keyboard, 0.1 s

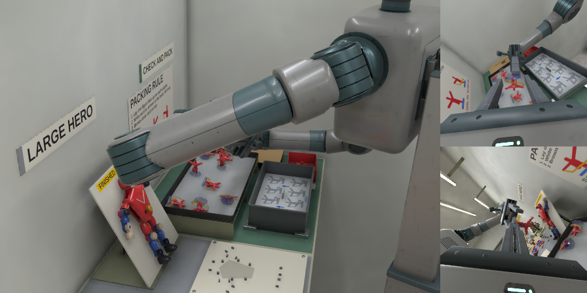R 44 646 1474, -48 -33 -81, -49 87 -6, 4. L 15 634 1443, 35 53 77, 79 28 -55, 61. Base. Camera 907, 1 41 91, 100 -2 0

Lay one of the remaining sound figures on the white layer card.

R> x4 L> d1 f2 w3
